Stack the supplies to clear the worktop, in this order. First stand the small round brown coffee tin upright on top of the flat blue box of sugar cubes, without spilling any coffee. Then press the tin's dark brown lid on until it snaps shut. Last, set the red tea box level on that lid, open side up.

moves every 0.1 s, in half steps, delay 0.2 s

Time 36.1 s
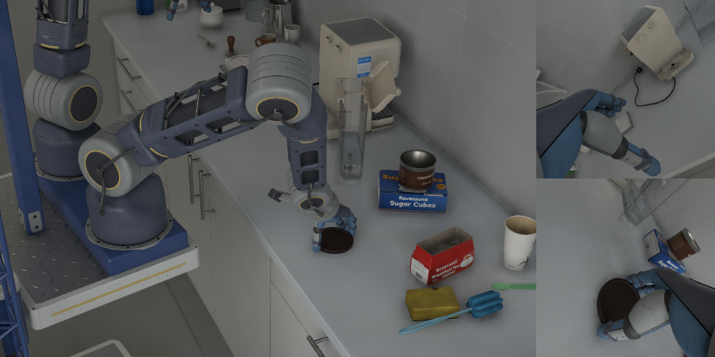C532 R532759607496600501564501577079t514503605i518594602m503596603r489592601e504642548 L456687733500600500416500446081t513510603i518411604m503411605r489410602e409604653

R496504499r501495503
R497500500
R497496500500500503500i501500500r502496503
R497492500m501495500r502497502
R499486499m500498499r502499500
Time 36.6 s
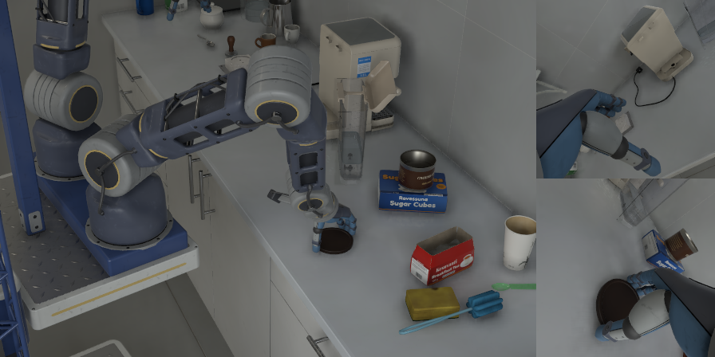C532 R532759607497600503565500576080t514501605i517594602m504595606r489590603e503642546 L456687733500600500416500446081t513510603i518411604m503411605r489410602e409604653

R499482499
R497482500
R497488500
R499494499
hold
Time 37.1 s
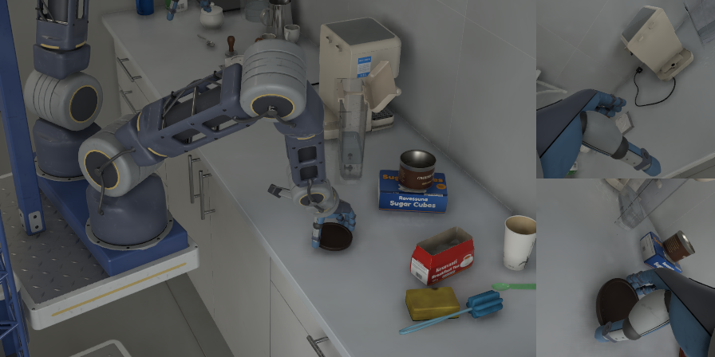C532 R531755607496600502565501576080t514501605i519594602m504594605r491590603e501639547 L456687733500600500416500446081t513510603i518411604m503411605r489410602e409604653

R500498500
R500496500
R501478501
R507458507
R521442518499500499500
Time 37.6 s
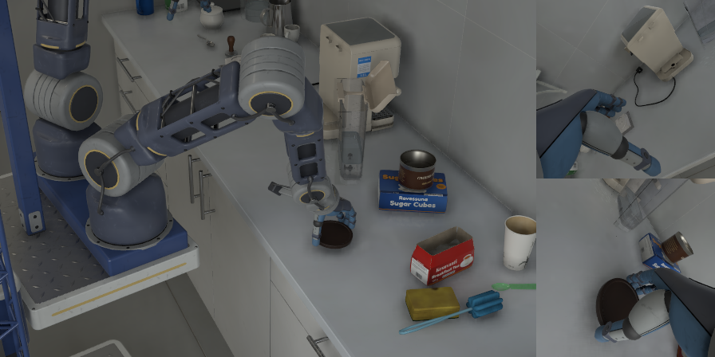C532 R532754607496600503565501576080t514501605i519594602m504594605r491590603e500637547 L456687733500600500416500446081t513510603i518411604m503411605r489410602e409604653

R537434531
R554434546499498499500
R566438555497498497500
R575446564497498497500
R579454565496498496500
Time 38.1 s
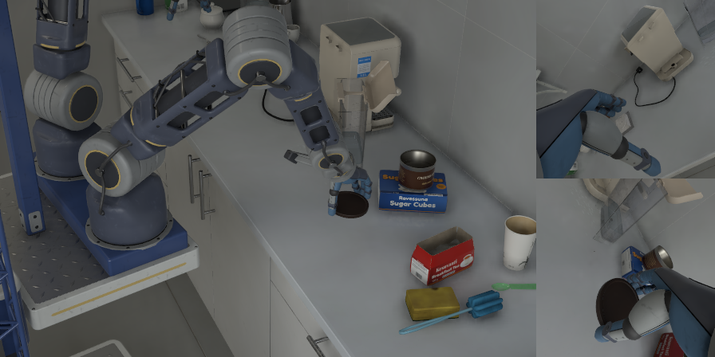C532 R543738616497600501564501577080t514501605i519594602m504594605r491590603e495628557 L456687733500600500416500446081t513510603i518411604m503411605r489410602e409604653

R582458565496498496500
R580458567496498496500
R579460565
R577462564497500497500
R572474558497498497500
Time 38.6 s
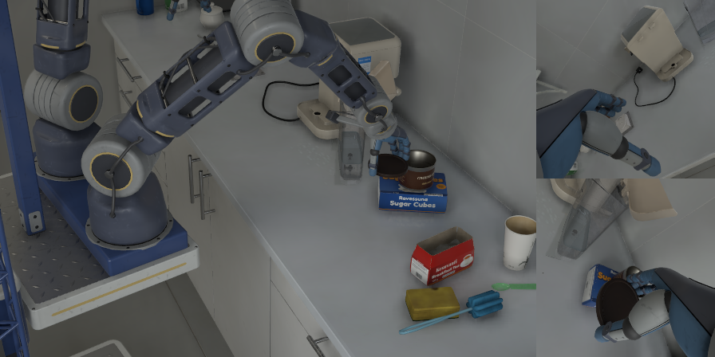C532 R565726634500600497563502578080t514501605i519594602m504594605r491590603e501629574 L456687733500600500416500446081t513510603i518411604m503411605r489410602e409604653

R559490551499498496500
R539512531
R521524518
R508520506
R501506501
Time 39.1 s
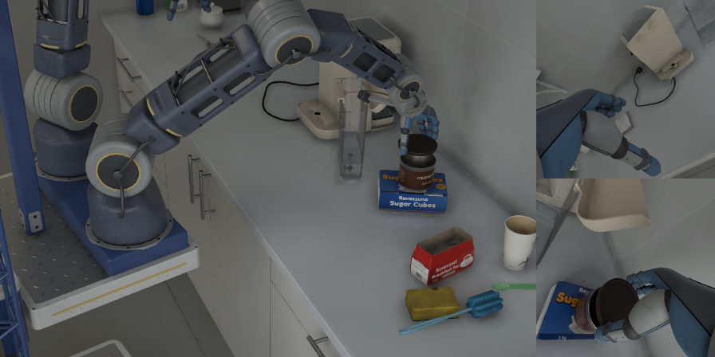C532 R579726645501600496562502578080t514501605i519594602m504594605r491590603e507637585 L456687733500600500416500446081t513510603i518411604m503411605r489410602e409604653

hold
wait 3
R497498497
hold
hold
hold
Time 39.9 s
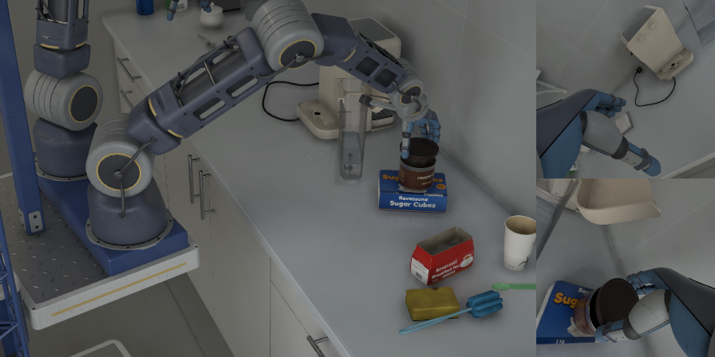C532 R579727645502600496562502578080t514501605i519594602m504594605r491590603e508638585 L456687733500600500416500446081t513510603i518411604m503411605r489410602e409604653

R499512499
R499526499
R499528499499500501500
R499518499
R499512499
R497510500
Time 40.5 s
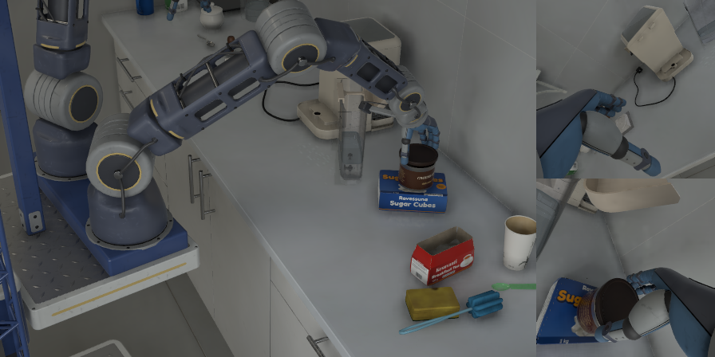C532 R579732645501600496562503578080t514501605i519594602m504594605r491590603e510640586 L456687733500600500416500446081t513510603i518411604m503411605r489410602e409604653

R497506500
Rm499503499r497502498
Rt500505500m498504499r496503497
Rt500506500m497505499r495504497
Rt501508500i499499500m499501500r498501499
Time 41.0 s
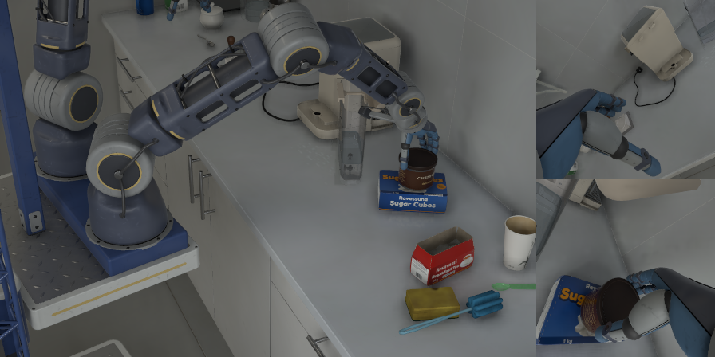C532 R579734645501600496562503578080t514502605i519595602m503596604r489592601e510641586 L456687733500600500416500446081t513510603i518411604m503411605r489410602e409604653

Rt502509500i499498501m501499501r501499501
Rt502509500i499496502m502497501r503498502
R499498501
hold
Ri500496502m501497500r502496502
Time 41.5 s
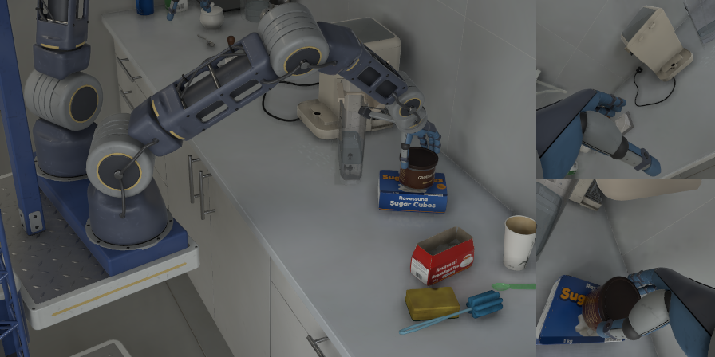C532 R579734646501600496562503578079t516505605i518596601m503597604r488593601e510641586 L456687733500600500416500446081t513510603i518411604m503411605r489410602e409604653

Ri500494502m501495500r502494502
Ri500493503m501494501r502493502
Ri500492503m501494501r502492502
Ri499493503m501495502r501493501
Rm500496502r501494501
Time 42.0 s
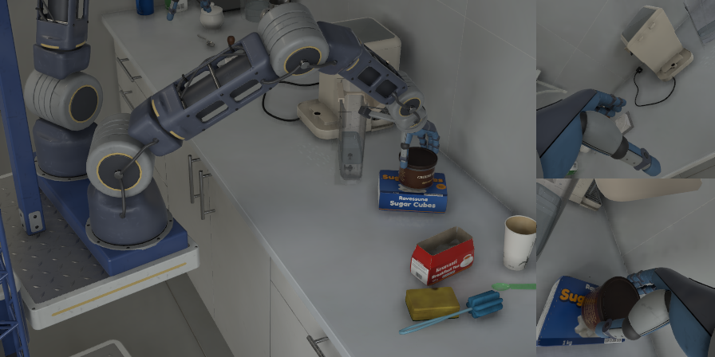C532 R579734646501600496562503578078t517503605i519594602m504594604r490591602e510641586 L456687733500600500416500446081t513510603i518411604m503411605r489410602e409604653

hold
hold
R499504499
R499510499
R499514499
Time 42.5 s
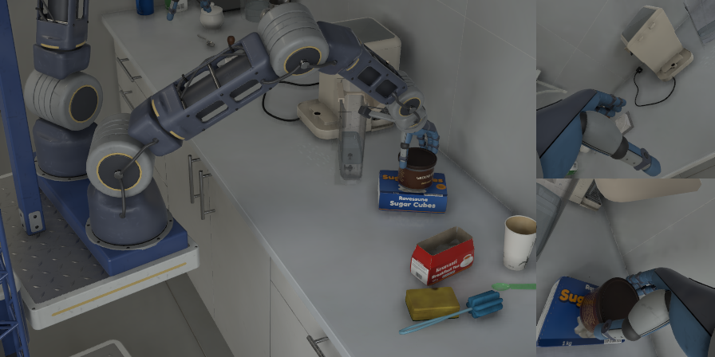C532 R579734646501600496562503578078t517502605i519592603m503593606r490589602e510641586 L456687733500600500416500446081t513510603i518411604m503411605r489410602e409604653

R497518497i500503498m500505498r499505499
R497518497i499505498m500507497r498506499
R499516496i499505497m500508496r497507498
Ri500503498m500501499r498502499
Ri500499500m500497501r500497501
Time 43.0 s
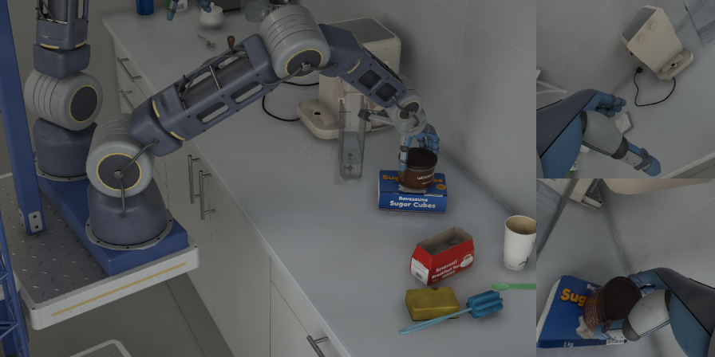C532 R579736646502600496562502578080t517506605i518599600m503599603r488595601e511642586 L455687733500600500416500446081t513510603i518411604m503411605r489410602e409604653

Rt500505500r502493502
hold
hold
Ri500496502r502497501
Ri500499501r502497501
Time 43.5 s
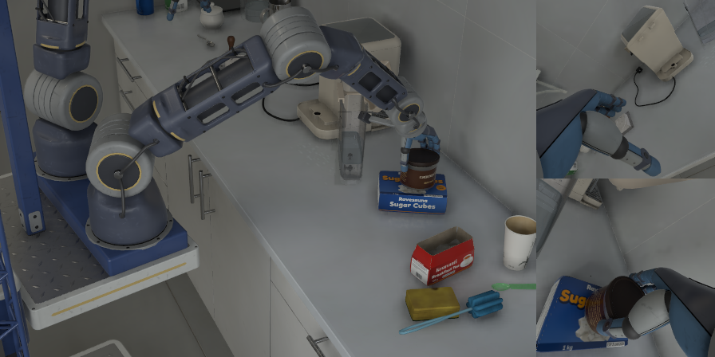C532 R579737646502600497562501578078t517507605i517599600m503596604r489592601e511643586 L456687733500600500416500446081t513510603i518411604m503411605r489410602e409604653

Rt500506500i501500500r503496502
Rr502495502
R497504500i500499501r502494502
Rt499505500r501492502
hold
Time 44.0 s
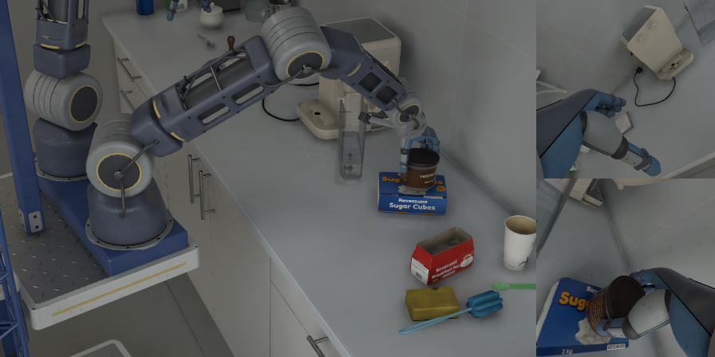C532 R579737646502600496562502578079t517507605i518600599m503596604r490593601e511643586 L456687733500600500416500446081t513510603i518411604m503411605r489410602e409604653

hold
hold
hold
hold
hold
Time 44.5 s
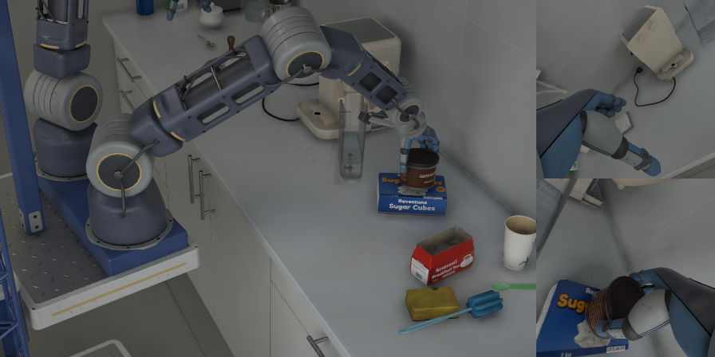C532 R579737646502600496562502578080t517505605i518599599m503596604r490590602e511643586 L455687733500600500416500446081t513510603i518411604m503411605r489410602e409604653

hold
hold
hold
hold
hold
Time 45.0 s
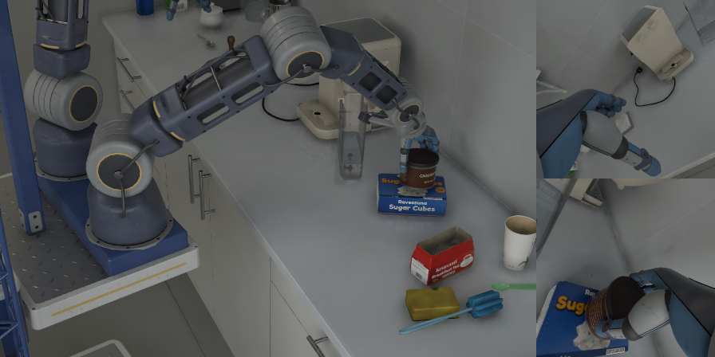C532 R579737646502600496562502578080t517505605i518599600m503596604r490590602e511643586 L456687733500600500416500446081t513510603i518411604m503411605r489410602e409604653

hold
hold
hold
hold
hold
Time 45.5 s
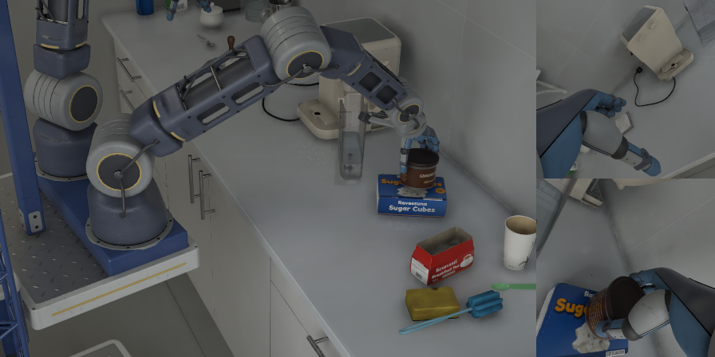C532 R579737646502600496562502578080t517505605i518599600m503596604r490590602e511643586 L456687733500600500416500446081t513510603i518411604m503411605r489410602e409604653

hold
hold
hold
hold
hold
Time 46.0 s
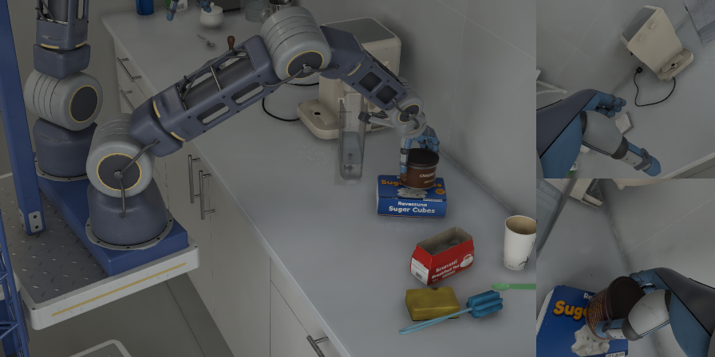C532 R579737646502600496562502578080t517505605i518599600m503596604r490590602e511643586 L456687733500600500416500446081t513510603i518411604m503411605r489410602e409604653

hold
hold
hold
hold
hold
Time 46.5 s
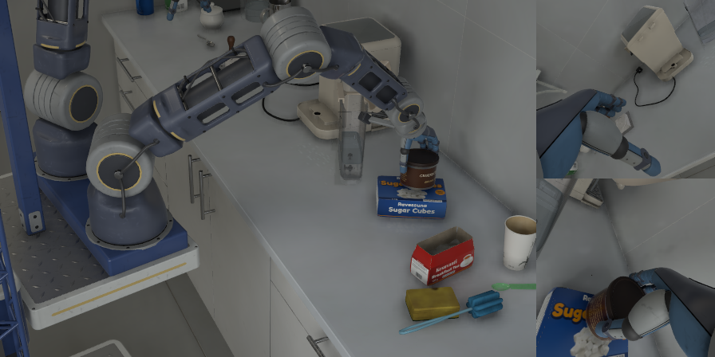C532 R579737646502600496562502578080t517505605i518599600m503596604r490590602e511643586 L456687733500600500416500446081t513510603i518411604m503411605r489410602e409604653

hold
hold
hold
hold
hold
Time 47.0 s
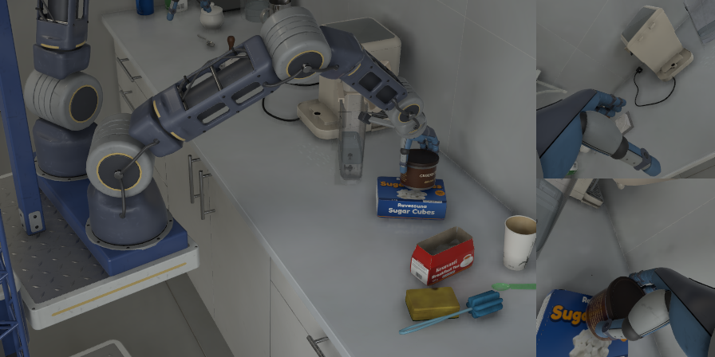C532 R579737646502600496562502578080t517505605i518599600m503596604r490590602e511643586 L456687733500600500416500446081t513510603i518411604m503411605r489410602e409604653

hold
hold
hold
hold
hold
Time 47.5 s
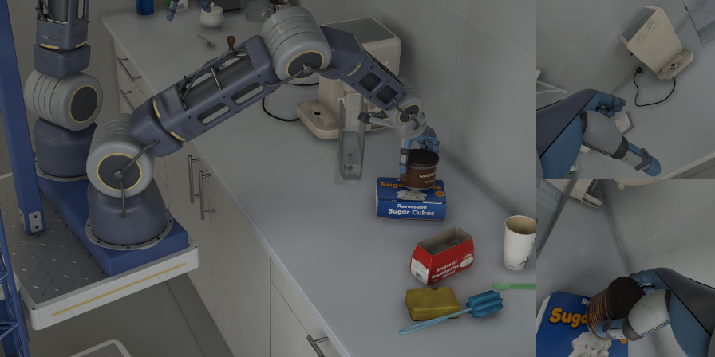C532 R579737646502600496562502578080t517505605i518599600m503596604r490590602e511643586 L456687733500600500416500446081t513510603i518411604m503411605r489410602e409604653

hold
R499496499
R500492500
hold
hold
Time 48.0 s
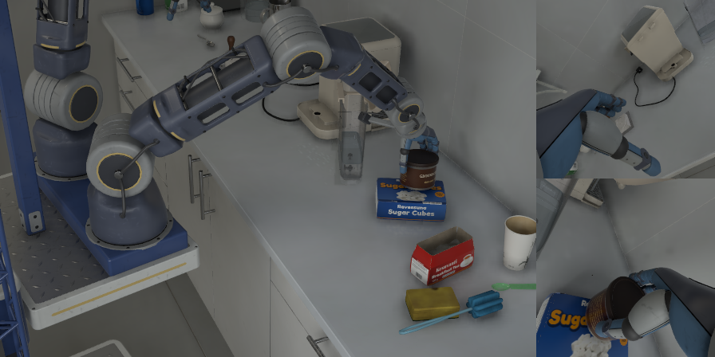C532 R579737645501600496562503578080t517505605i518599600m503596604r490590602e511643586 L456687733500600500416500446081t513510603i518411604m503411605r489410602e409604653

Rr499502500
Rr498503499
Rr498503499
Ri500499500r499500500
Rr500497501
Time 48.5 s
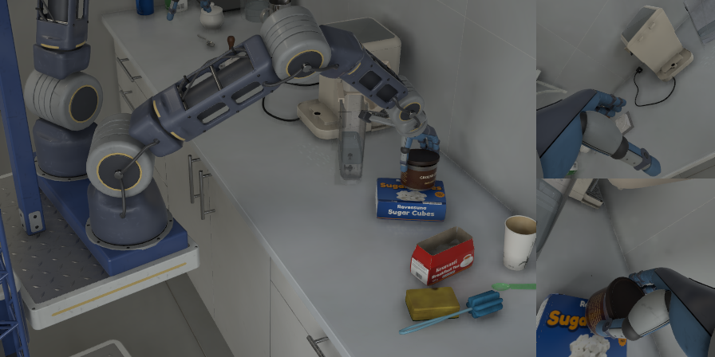C532 R579737646501600496562503578077t517507605i518599600m503596604r488594601e511643586 L456687733500600500416500446081t513510603i518411604m503411605r489410602e409604653

Rt500504500r501494502
hold
hold
Ri500499501r502499500
Ri500501500r503498500
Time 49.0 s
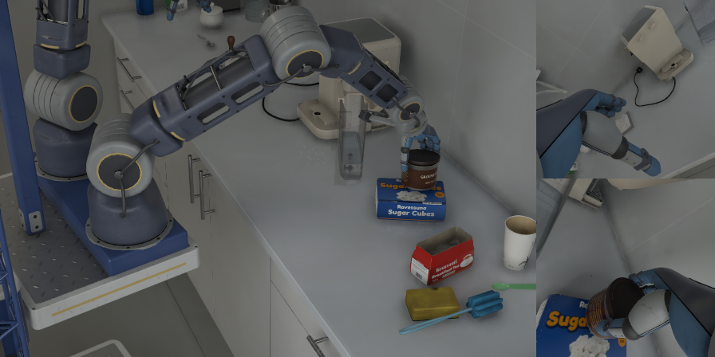C532 R579736646501600496562503578078t517506605i517597601m503596604r488592602e511642586 L456687733500600500416500446081t513510603i518411604m503411605r489410602e409604653

Rt499493500r504498500
Rt498484498r503496501
Rt497484498i500499500r502495502
Rt496484497r499496502
Rt498489497r498501500
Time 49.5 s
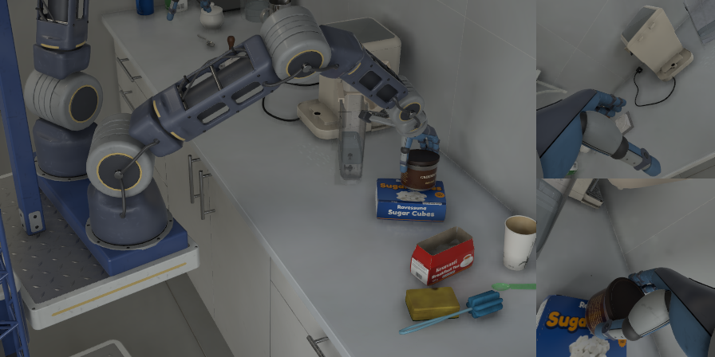C532 R579737646501600496562503578080t515494604i518597601m503596604r492589602e511643586 L456687733500600500416500446081t513510603i518411604m503411605r489410602e409604653

Rt500497500r498503499
hold
Rt501503501
hold
hold
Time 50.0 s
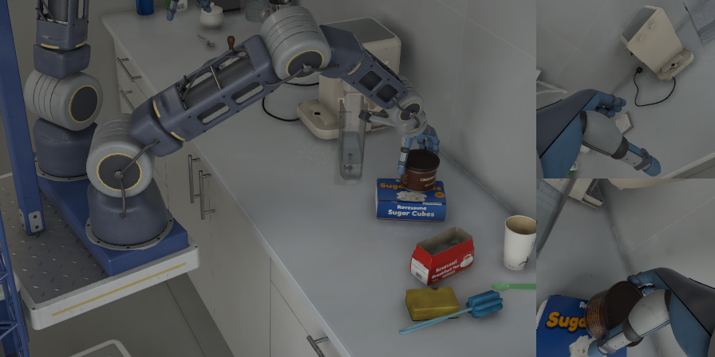C532 R579737646501600496562503578080t514487602i517594602m503596604r490591602e511643586 L456687733500600500416500446081t513510603i518411604m503411605r489410602e409604653

R500498494
R501498490
R497498486
R490498484
R487498482
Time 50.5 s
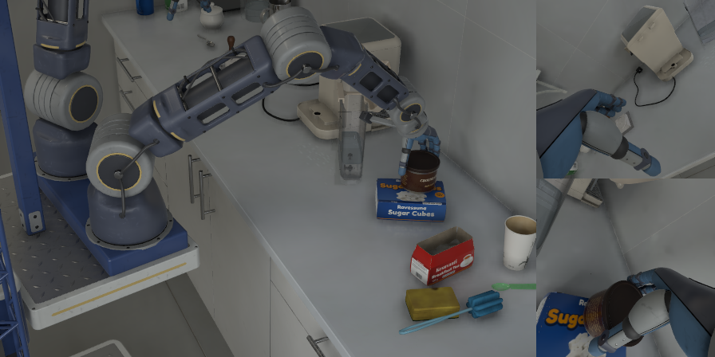C532 R580737644501600496562503578080t514488603i517594602m503596604r490591602e511642585 L456687733500600500416500446081t513510603i518411604m503411605r489410602e409604653

R486498480
R486498480
R489496480
R487496482
R489498483
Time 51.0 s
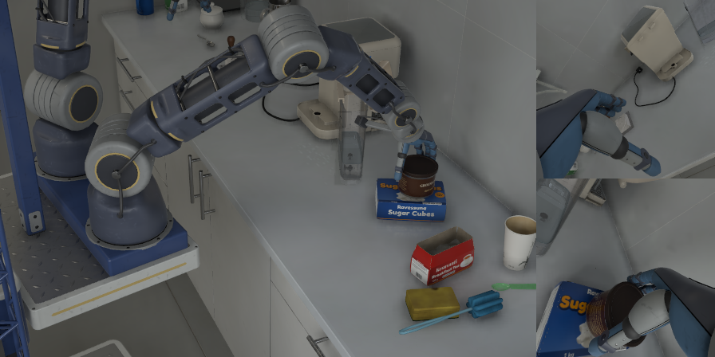C532 R576736639501600496562503578080t514488603i517594602m503596604r490591602e510640581 L456687733500600500416500446081t513510603i518411604m503411605r489410602e409604653

R493498493
R500494503
R501480504t500502501
R501466501t500503501
R500458500
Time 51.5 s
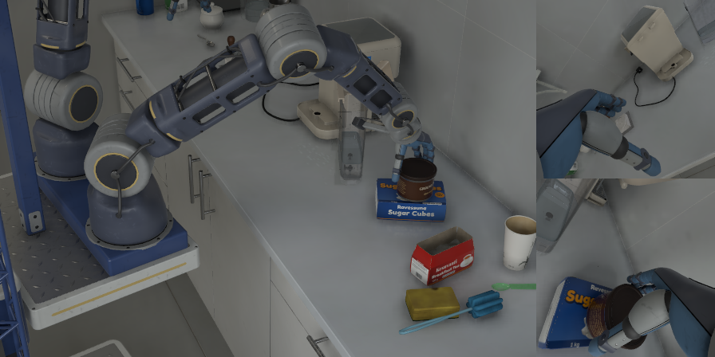C532 R575735638501600495562503578080t514488603i517594602m503596604r490591602e509638580 L456687733500600500416500446081t513510603i518411604m503411605r489410602e409604653

R499462499t501503501
R499476499
hold
R497498500
hold
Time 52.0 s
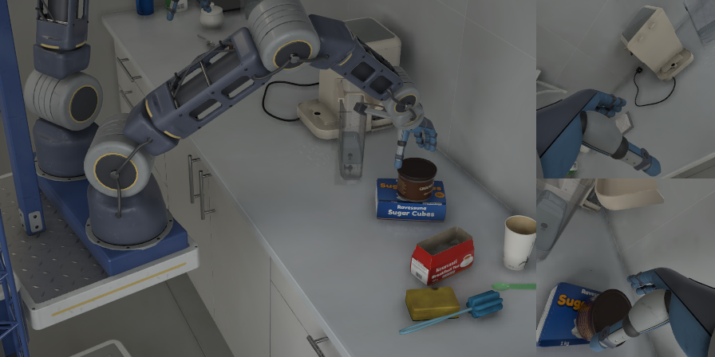C532 R576728638501600496562503578080t515492604i517594602m503596604r490591602e506635579 L456687733500600500416500446081t513510603i518411604m503411605r489410602e409604653

R499498499t498502500i500491503m500489501r500494500
R501498496503498500500t498508500i500484503m500483501r500488500
R507498493506496500500r500487500
R510498490506496500500t499504500i500490500m500487500r500487500
R509496492506494500500t499513500i500491499m500488500r500487500
R507498490506494500500i500489500m500488500r500487500
R509498489506496500500t500512500i500488500m500489500r499495500
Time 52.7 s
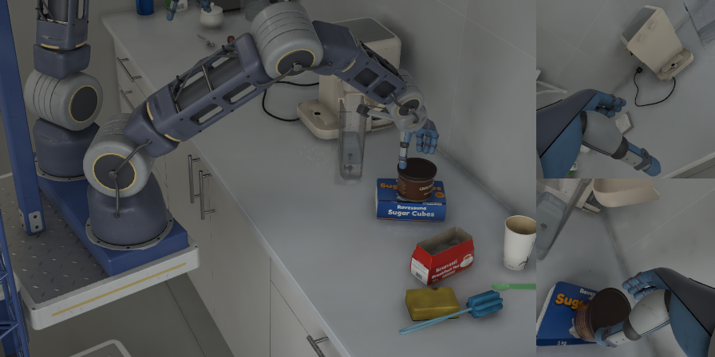C532 R577728637501600499559500581061t513501604i517575605m503575605r490573602e508638574 L456687733500600500416500446081t513510603i518411604m503411605r489410602e409604653

Rt500509500i500495500m500495500r499495500
Rt500503500i500496500m500496500r500497500
Rt500503500
Ri500497500
Rt501510498i500493499m500497499
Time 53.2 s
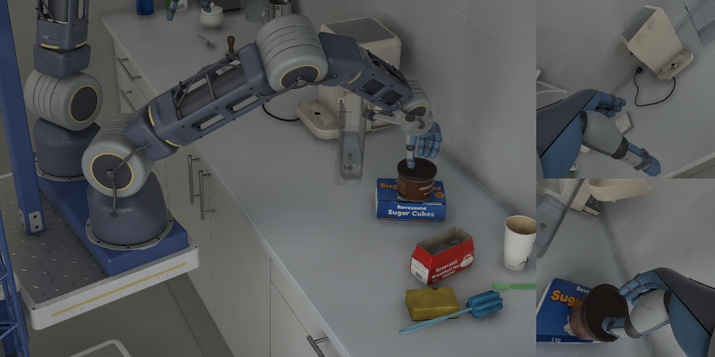C532 R579728636501600502558498582038t512514605i517565605m504565605r489564602e509640571 L456687733500600500416500446081t513510603i518411604m503411605r489410602e409604653

Rt500504500i500497500m500499500
Rt500499500i500501500
Rm500501501
hold
hold
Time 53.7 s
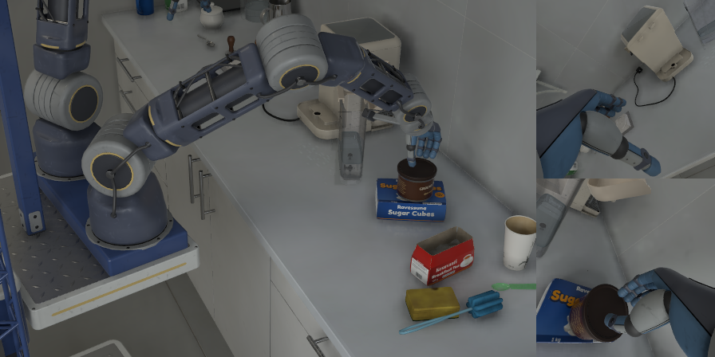C532 R579728636501600502558498582034t513516604i517562605m504563605r490564602e509640571 L456687733500600500416500446081t513510603i518411604m503411605r489410602e409604653

hold
R501508499
R501516499
R500518497
R499512499
R499512499
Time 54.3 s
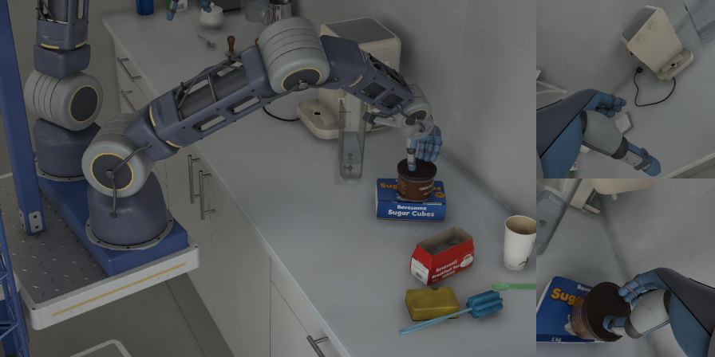C532 R579731635501600502558498582035t512515604i517563605m504563605r490564602e510641571 L456687733500600500416500446081t513510603i518411604m503411605r489410602e409604653

R497512500
R497516500
R496520499
R497524497t500502500
R497526497i501501500
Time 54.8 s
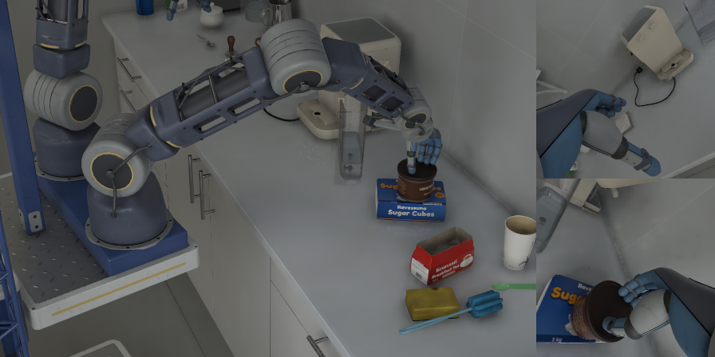C532 R579732636501600502558498581036t513514604i517562605m504562605r490564602e511642571 L455687733500600500416500446081t513510603i518411604m503411605r489410602e409604653

R496526496t500503501
Rt500504501i501502501m499502501
Rt500504500i500500501m499500500
Rt500507499i500496500m500498500
R494520494t500509499i500495499
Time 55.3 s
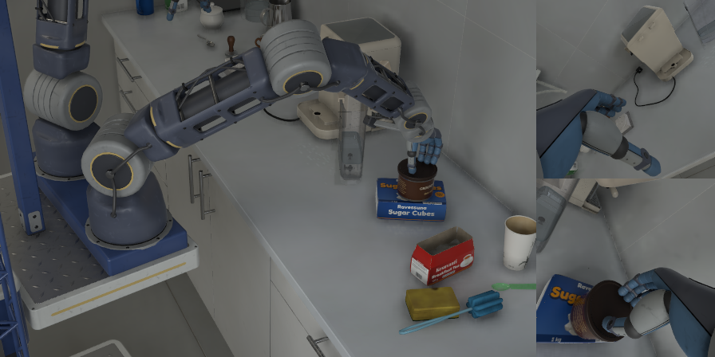C532 R580732636502600502558498581035t513515604i518563605m503563605r490564602e511642572 L455687733500600500416500446081t513510603i518411604m503411605r489410602e409604653

R494512494t500507499i500496499
R494502497t500505500
R496492499t499502500i499499500m500501500
R496478499
R497468497t499495501i500503501m500502501
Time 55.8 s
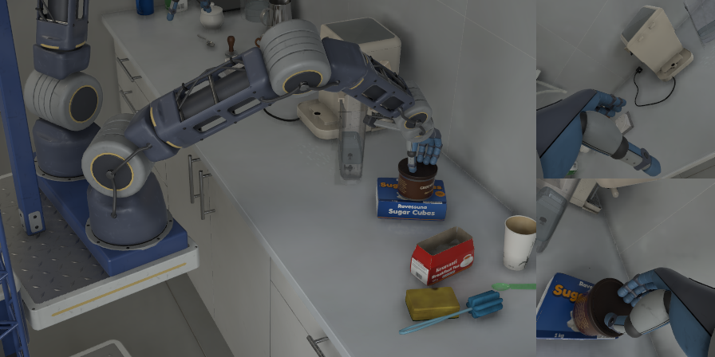C532 R579731635501600501558498582028t513520604i518560605m504561605r490564602e511642571 L456687733500600500416500446081t513510603i518411604m503411605r489410602e409604653

R499476499
Rm500501500
Rt500499500
hold
R497500500
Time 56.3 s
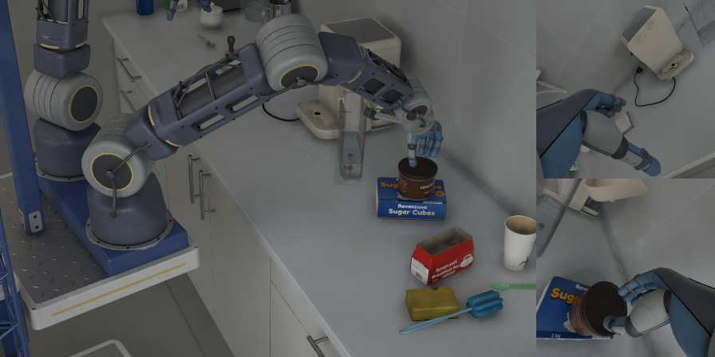C532 R579727635501600502558498582035t512515605i518563606m504563605r490564602e509640571 L456687733500600500416500446081t513510603i518411604m503411605r489410602e409604653

R500508506
R501518510
R501520507
R500516503
R499512499
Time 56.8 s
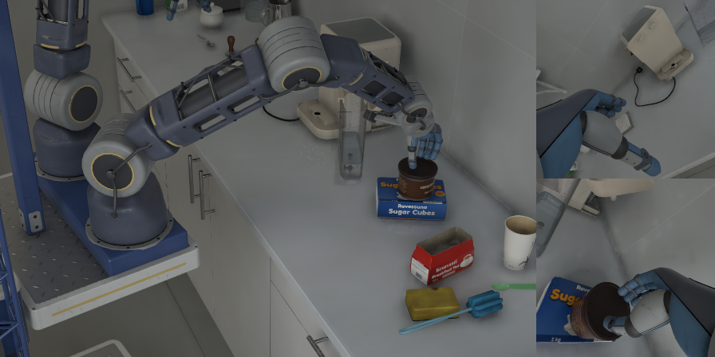C532 R580730637501600502558498582034t512516605i518563606m504563605r490564602e511642572 L456687733500600500416500446081t513510603i518411604m503411605r489410602e409604653

R497512500
R496516499
R497520497
R497524497t501500500
R496528496
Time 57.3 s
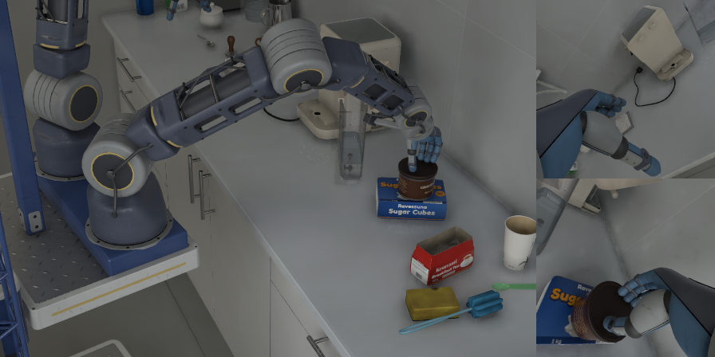C532 R580732637501600502558498581035t512516604i518563605m504563605r490564602e511643573 L455687733500600500416500446081t513510603i518411604m503411605r489410602e409603653

hold
R494528494i499501500
hold
Rt500500501m499501501
hold
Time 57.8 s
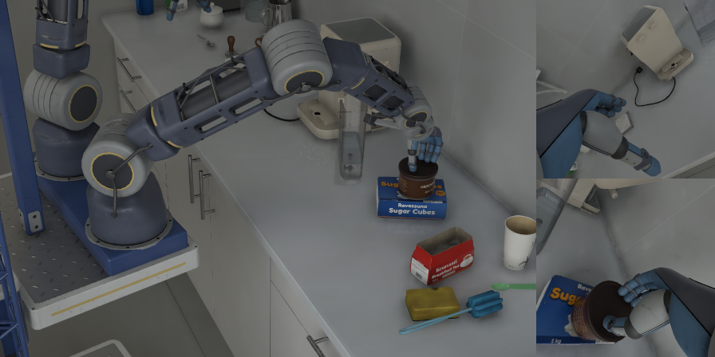C532 R580732638502600502558497581035t513516604i518563605m504563605r490564602e512643573 L455687733500600500416500446081t513510603i518411604m503411605r489410602e409604653

hold
hold
R494520491m500500501
R494510491t499498501
R494502491i500498500m500499501
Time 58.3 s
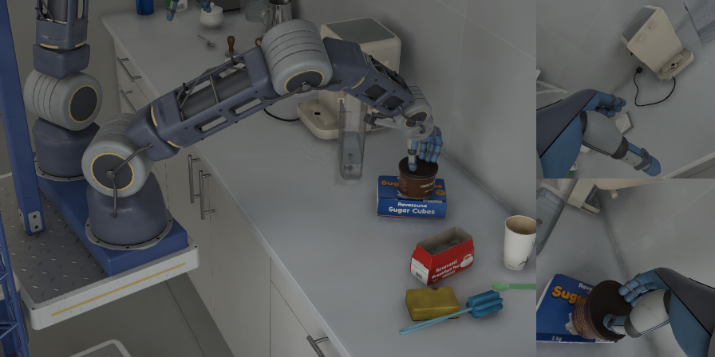C532 R580731638502600502558497582034t514518604i517564605m503565605r490564602e511643573 L455687733500600500416500446081t513510603i518411604m503411605r489410602e409604653

R496492493t498495501m500498500
R496480496t498495501m500498500
R499470499
R499478499t500500499
hold
